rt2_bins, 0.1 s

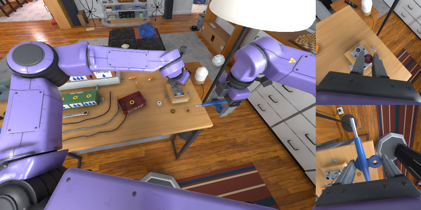R 447 -158 139, 0 0 -100, -94 -34 0, 70. L 576 -5 121, 52 -29 -80, -49 -87 0, 24. Base. Head 10 54. Camera 142 43 516, 57 8 -82, 17 -99 2

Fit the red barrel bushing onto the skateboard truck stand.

0 128 128 128 128 128 128 93 127 128 127 128 128 128 255 128 128 128 128 128
